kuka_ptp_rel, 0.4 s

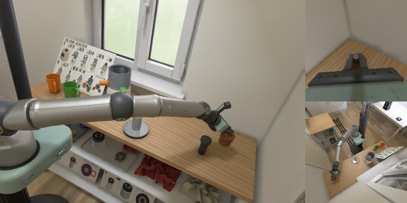R joints -27 74 40 41 -73 20 -142, 741 577 151, 65 54 -54, 64 -77 0, 17. Torso joints 474. Camera 656 -303 749, -29 79 -54, 89 43 14

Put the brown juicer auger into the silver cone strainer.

PTP_REL {A1 2.17, A2 -14.52, A3 -2.79, A4 20.01, A5 -4.72, A6 -3.47, A7 11.67}
GRIP(0.0)
